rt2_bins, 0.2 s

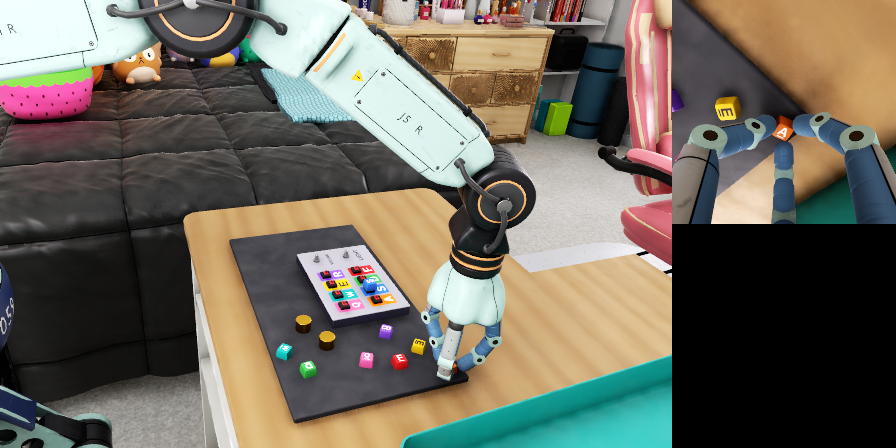R 591 -223 29, -2 0 -100, 26 -97 0, 19, tips 0 -17 147, 15 9 146, -15 9 147. Base. Camera 240 -656 517, 33 81 -49, 94 -34 7

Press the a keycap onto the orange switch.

0 128 128 125 128 128 128 251 128 133 128 123 125 128 133 124 128 128 128 128
